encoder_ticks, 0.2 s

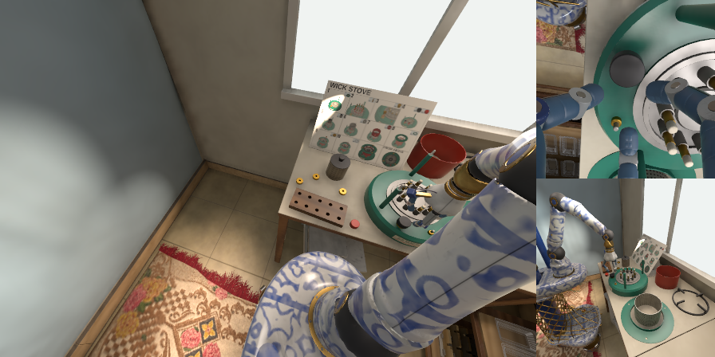R joints 20 18 -10 115 4 48 -11, 401 -195 940, 0 0 -100, 93 -36 0, 44, tips 0 -30 146, 27 13 146, -25 18 146. Torso joints 500. Base. Camera -4 172 1520, 55 18 -81, 32 -95 0
2280,2248,1936,3351,2088,2598,1921,44,0,-30,146,27,13,146,-25,18,146,500,0,0,2048

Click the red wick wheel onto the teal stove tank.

2277,2203,1930,3304,2082,2695,1936,45,0,-30,147,27,15,146,-27,16,146,500,0,0,2048
